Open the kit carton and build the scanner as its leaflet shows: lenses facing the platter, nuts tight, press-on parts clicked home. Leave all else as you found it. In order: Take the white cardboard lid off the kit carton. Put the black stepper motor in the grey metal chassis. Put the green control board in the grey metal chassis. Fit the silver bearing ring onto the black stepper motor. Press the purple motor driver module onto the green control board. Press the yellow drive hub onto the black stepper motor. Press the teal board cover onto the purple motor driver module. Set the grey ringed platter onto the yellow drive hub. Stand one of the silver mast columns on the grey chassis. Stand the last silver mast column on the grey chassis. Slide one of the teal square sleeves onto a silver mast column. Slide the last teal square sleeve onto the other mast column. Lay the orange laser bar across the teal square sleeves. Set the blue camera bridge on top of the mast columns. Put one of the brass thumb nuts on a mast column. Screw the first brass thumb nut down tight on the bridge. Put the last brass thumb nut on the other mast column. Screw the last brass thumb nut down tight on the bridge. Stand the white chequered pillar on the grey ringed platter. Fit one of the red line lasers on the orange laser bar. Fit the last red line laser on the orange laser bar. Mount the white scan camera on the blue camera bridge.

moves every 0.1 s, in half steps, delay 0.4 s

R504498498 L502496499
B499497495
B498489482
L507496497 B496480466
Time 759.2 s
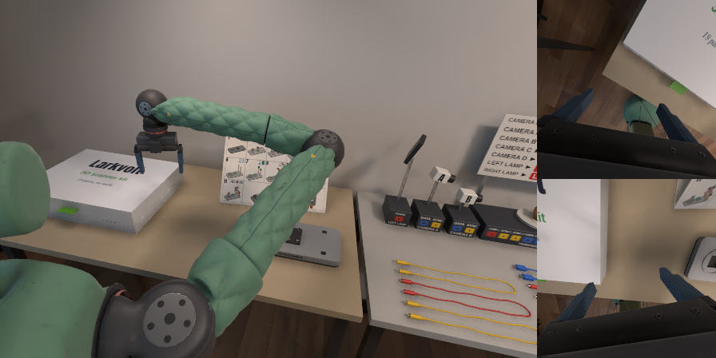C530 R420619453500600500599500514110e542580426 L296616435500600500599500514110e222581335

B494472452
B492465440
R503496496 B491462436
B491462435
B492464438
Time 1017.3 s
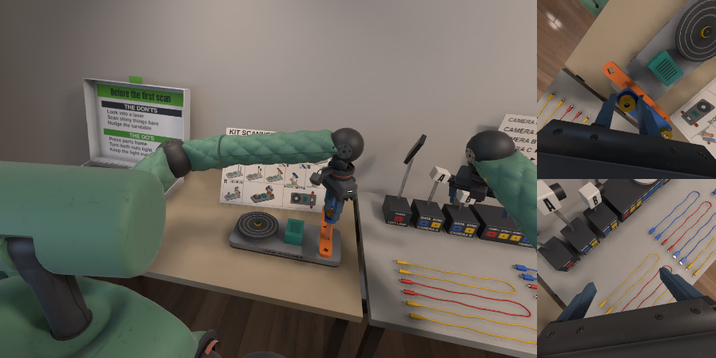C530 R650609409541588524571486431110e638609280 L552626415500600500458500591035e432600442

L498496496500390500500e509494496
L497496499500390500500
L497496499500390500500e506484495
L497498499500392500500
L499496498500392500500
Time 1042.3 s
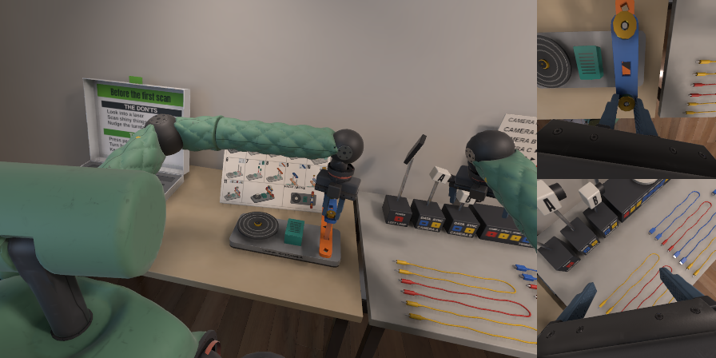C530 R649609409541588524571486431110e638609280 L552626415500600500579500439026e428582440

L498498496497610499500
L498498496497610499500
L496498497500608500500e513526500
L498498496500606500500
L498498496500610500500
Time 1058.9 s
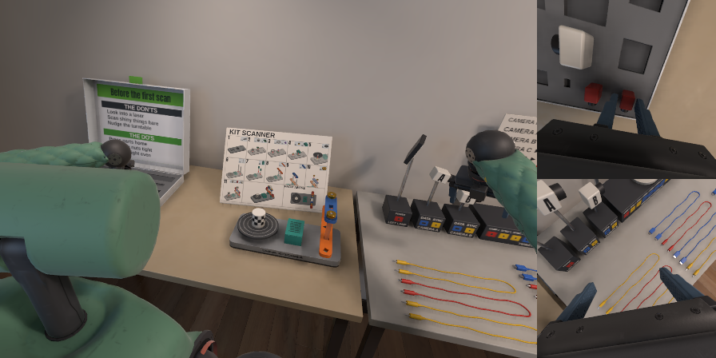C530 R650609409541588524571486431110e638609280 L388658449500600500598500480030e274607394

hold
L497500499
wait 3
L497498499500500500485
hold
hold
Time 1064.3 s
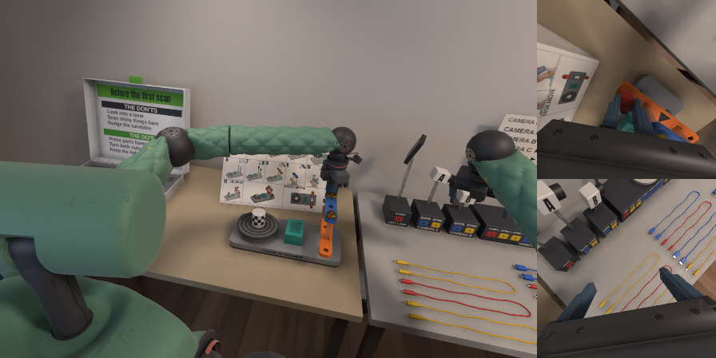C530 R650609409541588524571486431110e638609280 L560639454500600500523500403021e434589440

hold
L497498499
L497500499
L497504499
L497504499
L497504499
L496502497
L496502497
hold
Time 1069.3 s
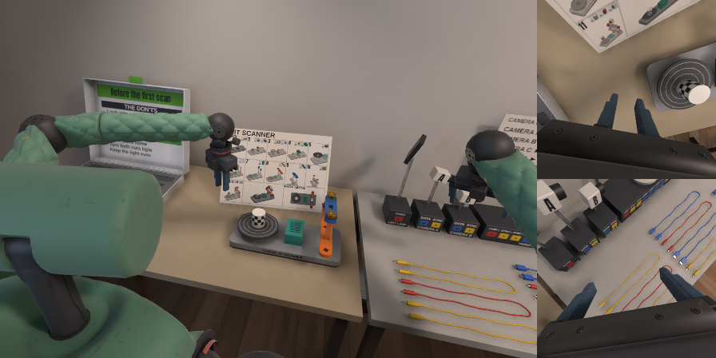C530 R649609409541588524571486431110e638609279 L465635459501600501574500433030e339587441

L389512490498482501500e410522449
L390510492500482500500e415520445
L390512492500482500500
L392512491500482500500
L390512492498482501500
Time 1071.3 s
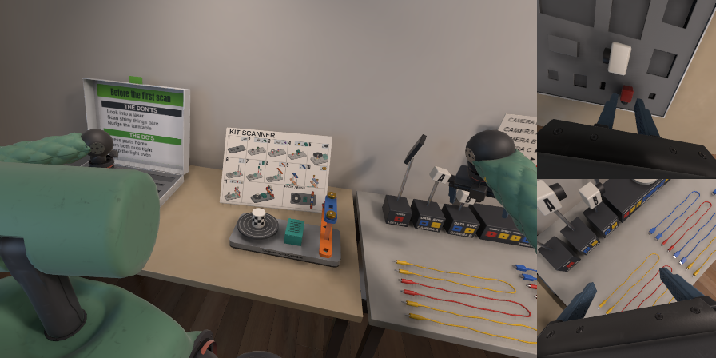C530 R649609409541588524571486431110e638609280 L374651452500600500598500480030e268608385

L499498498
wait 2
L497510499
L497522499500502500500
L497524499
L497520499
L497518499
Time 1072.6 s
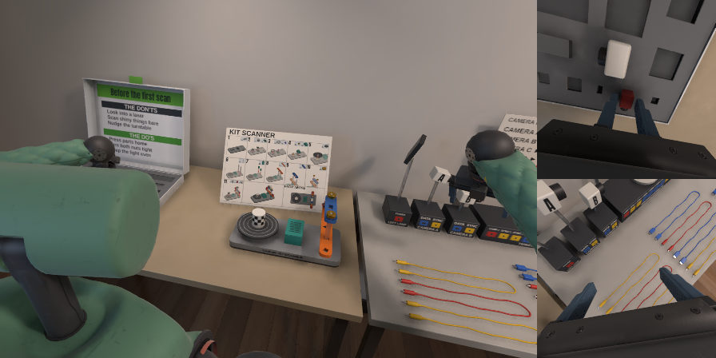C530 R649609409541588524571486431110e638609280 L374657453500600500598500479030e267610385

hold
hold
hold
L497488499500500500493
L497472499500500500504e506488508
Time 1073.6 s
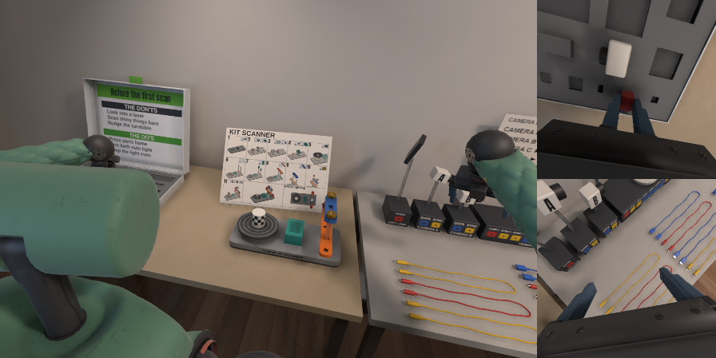C530 R649609409541588524571486431110e638609280 L374654452500600500598500478021e267609385

L596480464500534500500e554470570
L596490464500532500500e560476571
L599494462499532498500e568476574
L599496462499532498500e574474574
L599496462499532498500
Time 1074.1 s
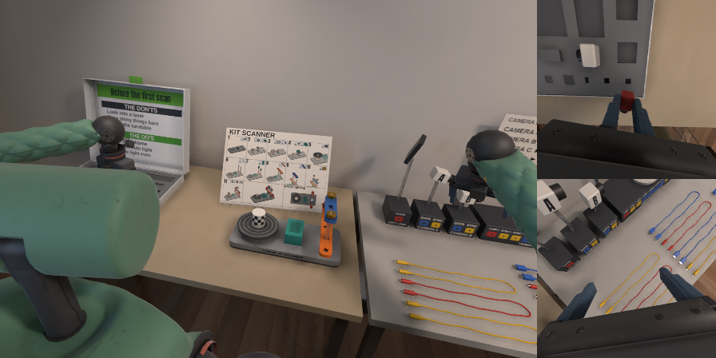C530 R650609409541588524571486431110e638609280 L390638447499600500591501458021e274601394

L598494463499530498500
L599494462500532500500
L599494462500532500500e594478569
L599494462499532498500e598478564
L595494462499532498500e598482558
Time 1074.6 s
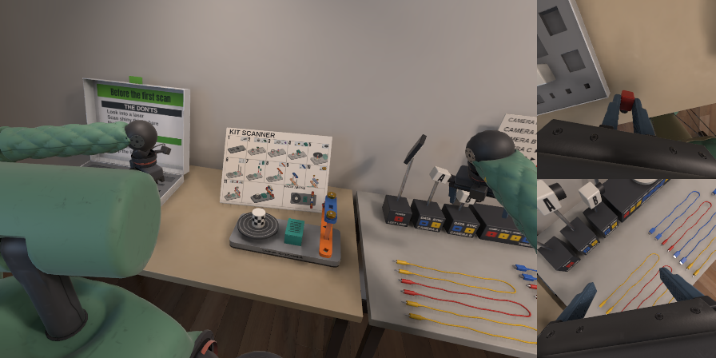C530 R650609409541588524571486431110e638609280 L417637438500600500574500433021e291594412

L599496461499532498500e607486558
L599496462502532499500e609488555
L599494462502532499500e611488550
L599494462499532498500e615492543
L596494464499532498500e613496538
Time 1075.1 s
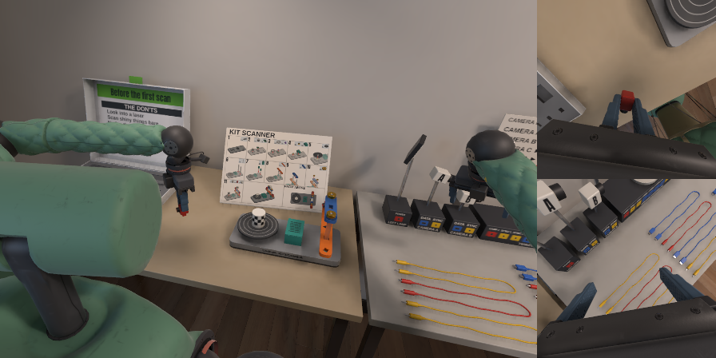C530 R650609409541588524571486431110e638609280 L447636427499600500548500412021e321587433

L596494464499532498500e615496533
L598494463500530500500
L598496463502530499500
L597494462501532497500
L598494463499532498500e618502511
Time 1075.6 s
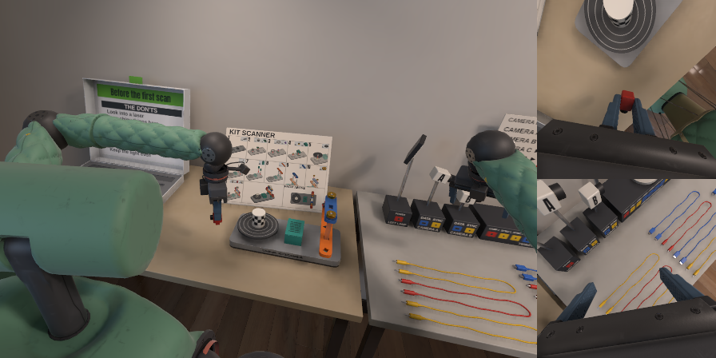C530 R650609409541588524571486431110e638609280 L472635419499600500522500403021e345583442

L598494463500532500500
L599494462502532499500
L600494464501532497500
L598494470499532498500e611510492
L597494472499532498500e610508486
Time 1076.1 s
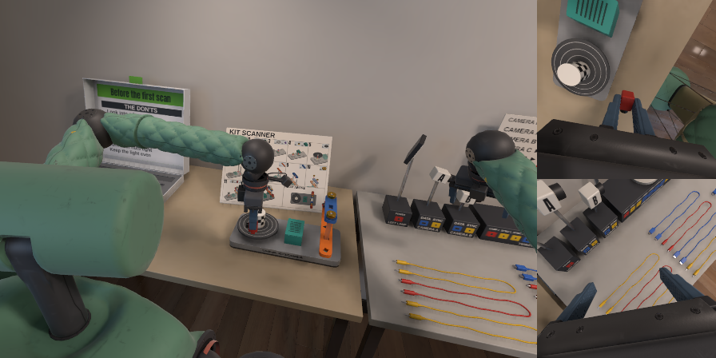C530 R650609409541588524571486431110e638609280 L502634408499600500490500400021e382582447

L602496477499532498500e613512483
L604496487502532499500e610516480
L596500497502530499500e598518479
L582508506501526497500e579522481
L557516509501520497500
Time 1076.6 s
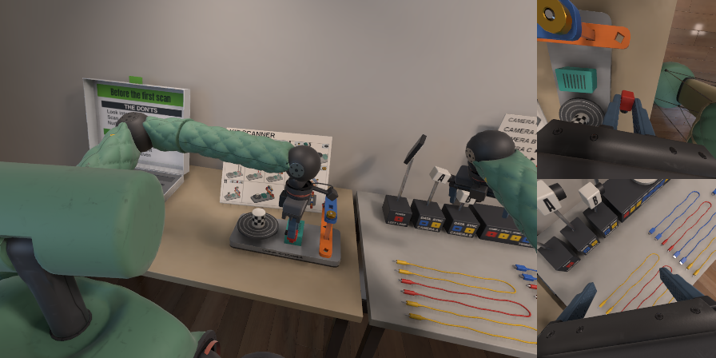C530 R650609409541588524571486431110e638609280 L530633401499600499461499408021e412583445

L530522508501514497500
L511518504499508498500
hold
hold
hold
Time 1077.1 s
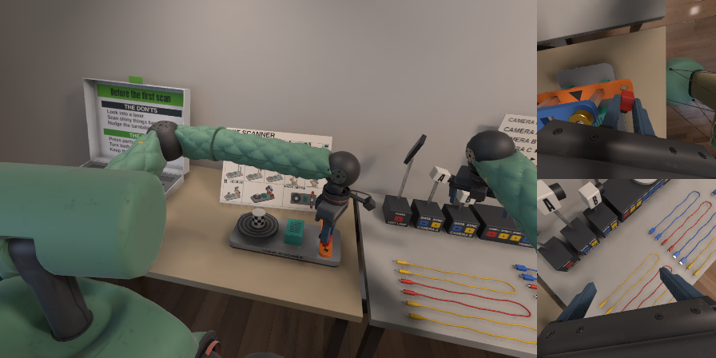C530 R650609409541588524571486431110e638609280 L549637402500600500442500419021e429586441

hold
hold
L497500499
L497502499
L499502498
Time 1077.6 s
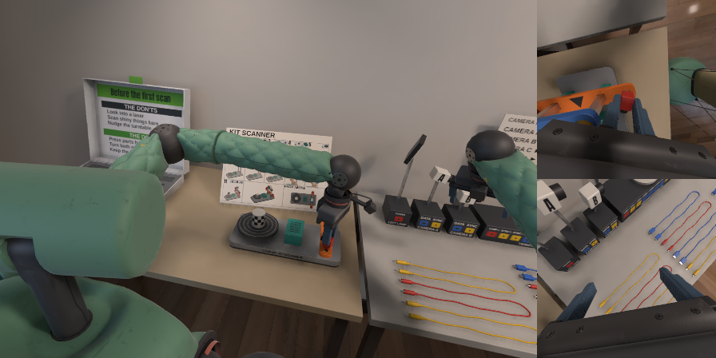C530 R650609409541588524571486431110e638609280 L550638402500600500441500420021e429588441

L499502498
L496504497
L496504497
L497502499
hold
L497500499
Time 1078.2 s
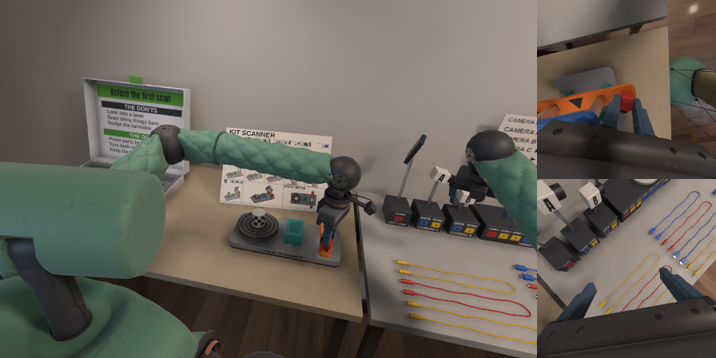C530 R650609409541588524571486431110e638609280 L550640402500600499441500420021e430589441

hold
L497500499
L499502498
L499502498
L496504497
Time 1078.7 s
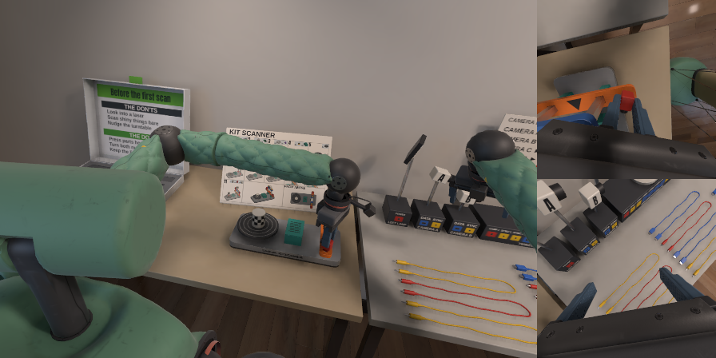C530 R649609409541588524571486431110e638609280 L550641402500600500441500419021e429589441

L496504497
L497504499
hold
hold
hold
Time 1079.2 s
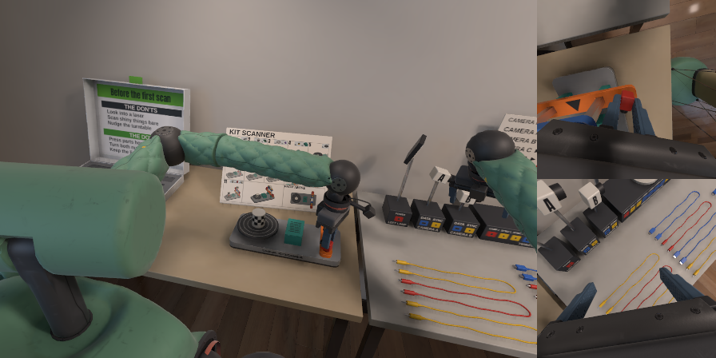C530 R650609409541588524571486431110e638609280 L550642402500600500441500420021e429590441

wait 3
L496498497
hold
hold
L496498497500500500510
L496498497500500500508
hold
hold
L497492499
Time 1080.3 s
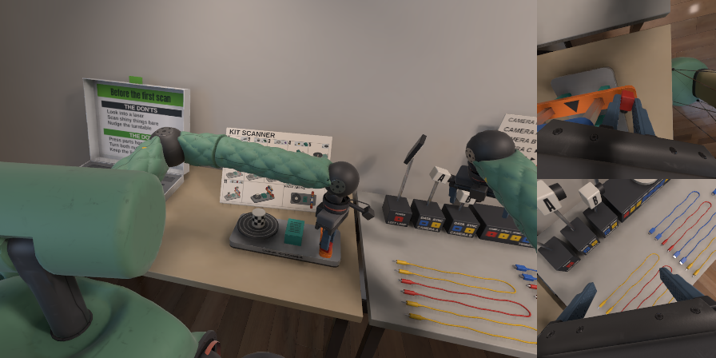C530 R650609409541588524571486431110e638609280 L550643402500600500441500420021e429590442

L497474499
L495450498
L475428494502496499500e491466495
L452420492502494499500e471460500
L421442492500494500500e443474511
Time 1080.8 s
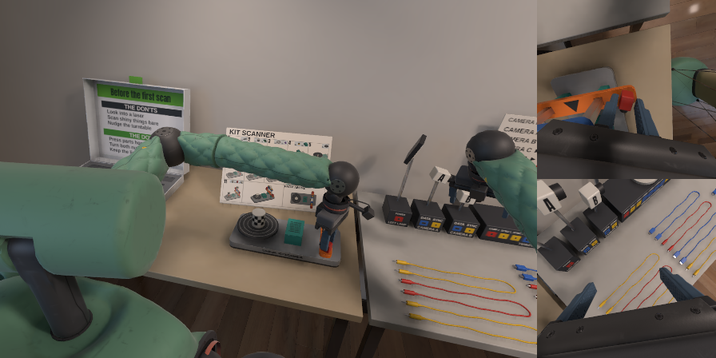C530 R650609409541588524571486431110e638609280 L550641402500600499441500420029e429590441

L401476495498494501500e423494520
L390498509498492501500
L391506522500492500500
L395510529500494500500
L394510534498494501500e399518516
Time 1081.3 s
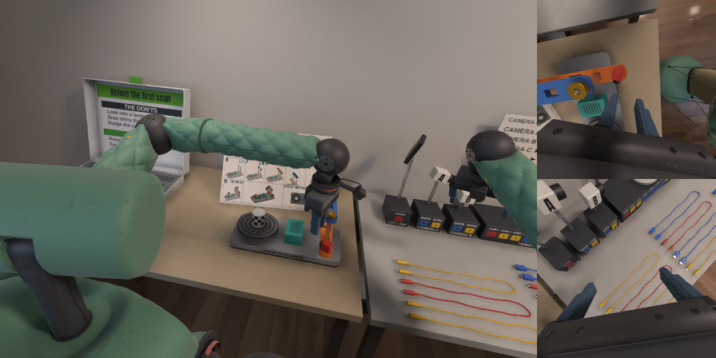C530 R649609409541588524571486431110e638609280 L535627401500600500444500417029e416581443

L397510539499494503500
L394510543501494502500
L399512543500494500500
L400510542500494500500e397522497
L400510542501494502500e397520493
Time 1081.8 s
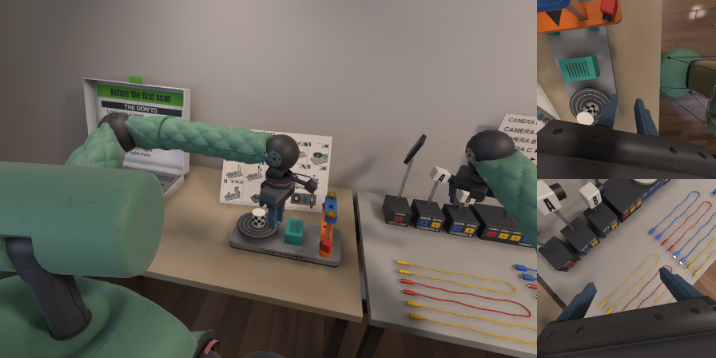C530 R650609409541588524571486431110e638609280 L506630409500600500450500413029e386584448

L400510542501494502500e399520487
L399510545498492501500
L397510544498492501500
L397510544501494502500
L397510544501494502500e402522469
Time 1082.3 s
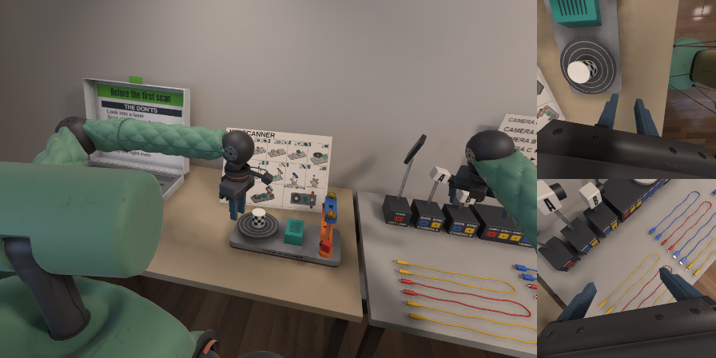C530 R649609409541588524571486431110e638609280 L482633419501600500454501411029e362589447

L399510545500494500500e403522463
L400510542500494500500e409526461
L400512542500494500500e412528457
L401510544501492502500e417520455
L399510543501492502500
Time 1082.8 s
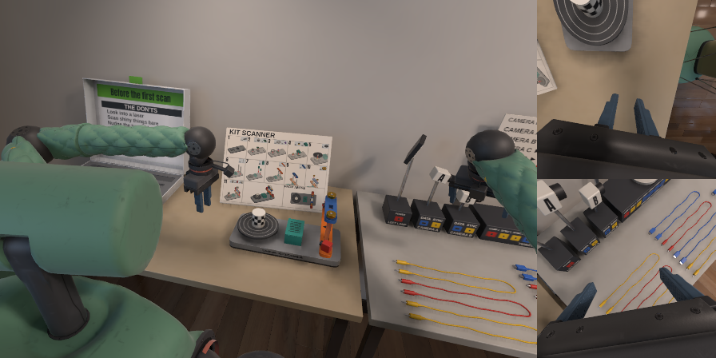C530 R649609409541588524571486431110e638609280 L455636432500600500460500408029e332595440

L400510542500494500500
L399510543500494500500
L399510543501494502500e433516447
L399512543501494502500
L401510544502494499500
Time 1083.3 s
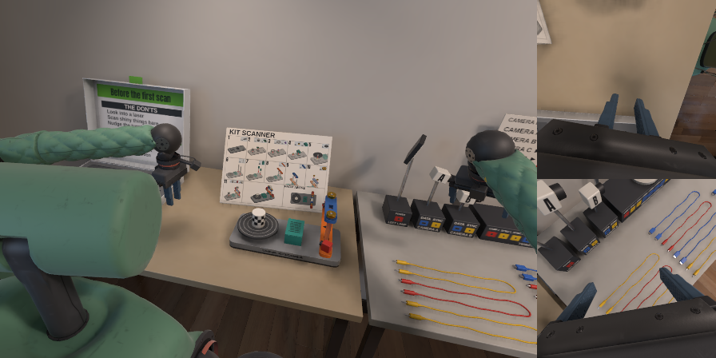C530 R649609409541588524571486431110e638610280 L428640443500600500466500406029e306601426

L399512545502492499500
L399510543501492502500
L400510542501494502500e461510454
L400512542500494500500e463508453
L413512536500494500500e472508463
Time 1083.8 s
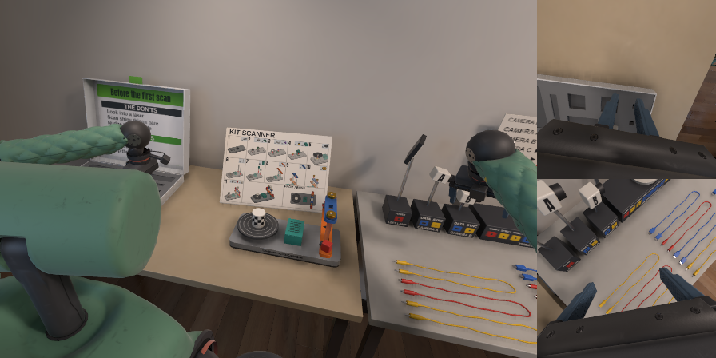C530 R650609409541588524571486431110e638609279 L401643456501600500472500404029e287607410

L428514529
L450520521501496502500
L472522511
L488514503
hold
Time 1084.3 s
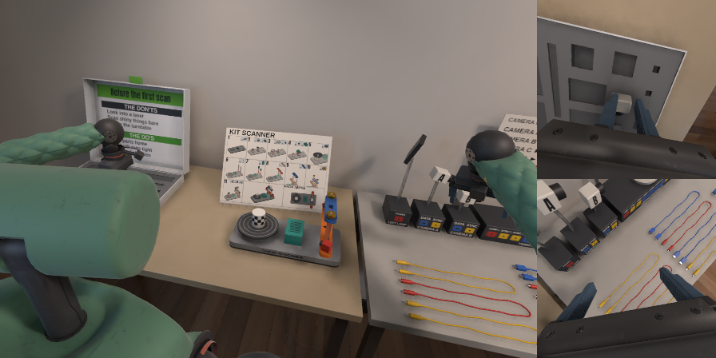C530 R649609409541588524571486431110e638610280 L374648467500600500477500403029e273610393

hold
hold
hold
L497498499502500499529
hold
hold
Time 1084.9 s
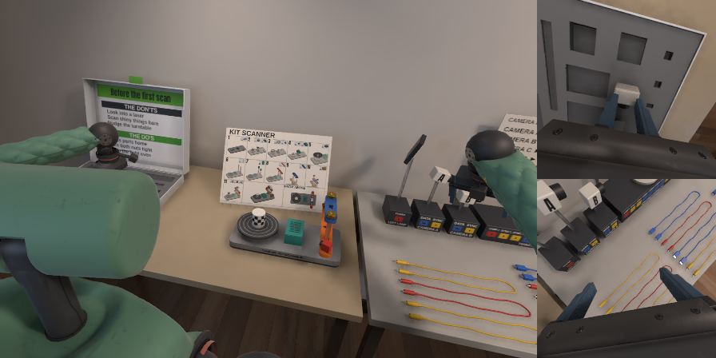C530 R649609409541588524571486431110e638610280 L370651469499600500479500402029e272612392

L499498498
L500500500
L500510500
L500520500499498498500
L499520498
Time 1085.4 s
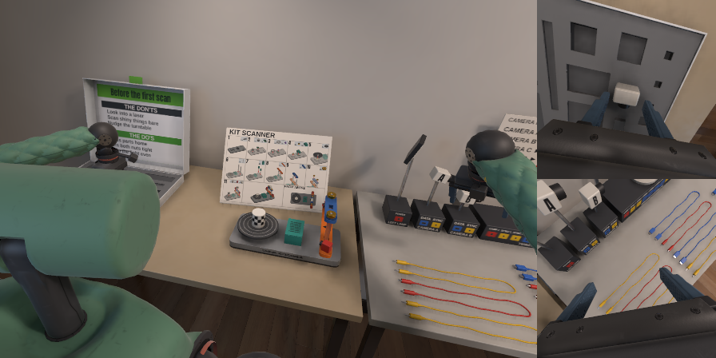C530 R649609409541588524571486431110e638610280 L370651469500600501479501402058e271612391

L497516499
L497514499
L499514498
L499508498
hold
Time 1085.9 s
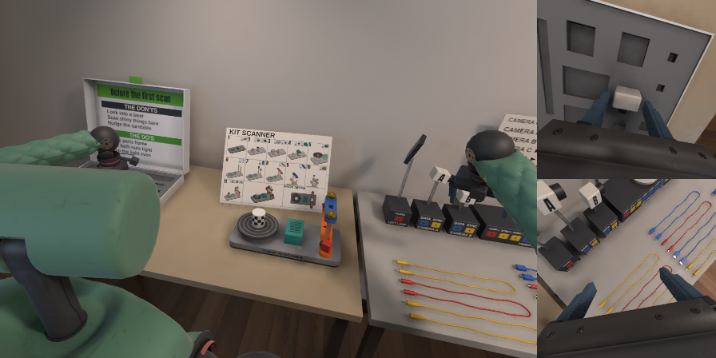C530 R649609409541588524571486431110e638610280 L371655469500600500479500402058e272613391

hold
L496498497500500500482
hold
hold
hold
L499494498
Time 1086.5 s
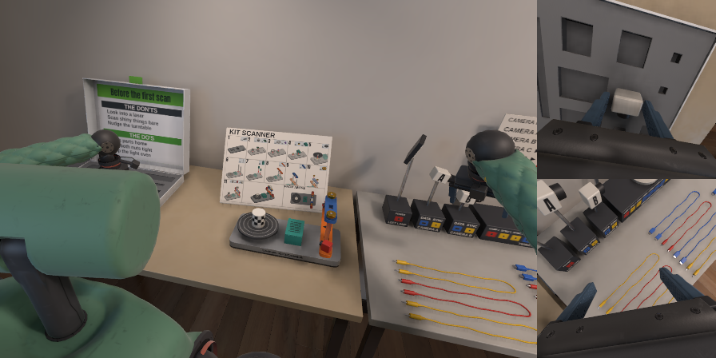C530 R649609409541588524571486431110e638610280 L371658469500600500479500402058e271614391

L499480498500500500494
L502458499
L510430498
L525412493e522470529
L557428485
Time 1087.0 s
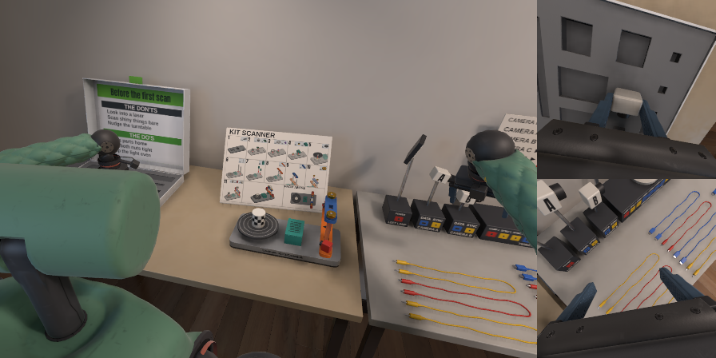C530 R649609409541588524571486431110e638610280 L371656469500600500479500402045e271613391

L585450478
L599472476
L605478475e564480572
L605482473e568478570
L605482473e571478568
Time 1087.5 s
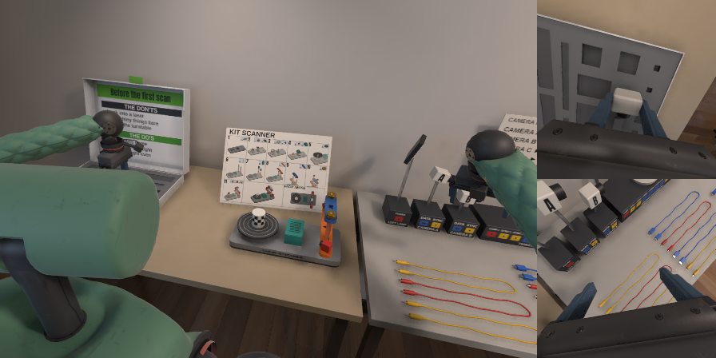C530 R650609409541588524571486431110e638610280 L383639466500600500479500402045e278607400

L602482472
L601482475
L601482475
L601484475e585480560
L603482474e591476557
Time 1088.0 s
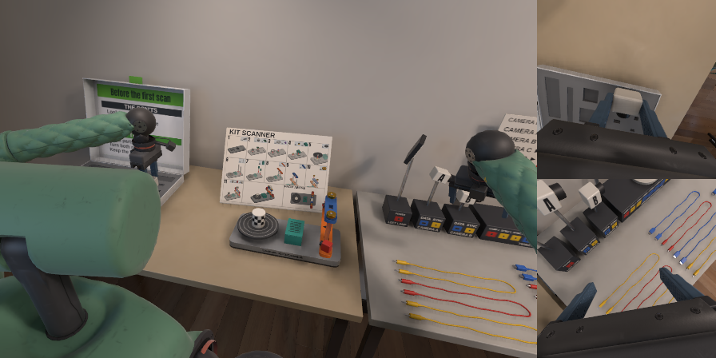C530 R650609409541588524571486431110e638609280 L409635461500600500480500402045e291603414

L605480473e596476555
L605480473e599478551
L601482475e603480547
L603482474e604484544
L600482473e606484539
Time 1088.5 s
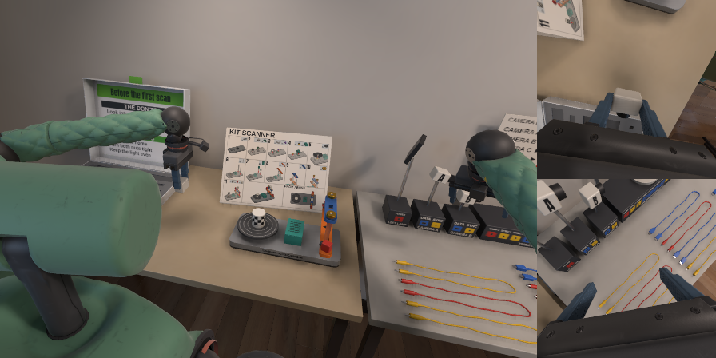C530 R650609409541588524571486431110e638609279 L440630454500600500479500402045e318595432

L605482473e611482534
L605482473e611482530
L601482475e608486524
L601480475e613486520
L601482475e612484514
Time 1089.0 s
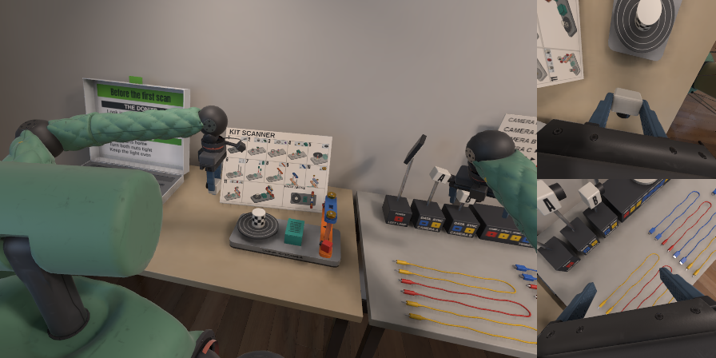C530 R650609409541588524571486431110e638609279 L466626448500600500479500402045e338590441

L605480473
L605480473
L603482474
L603482474e615488495
L602480472e614484489
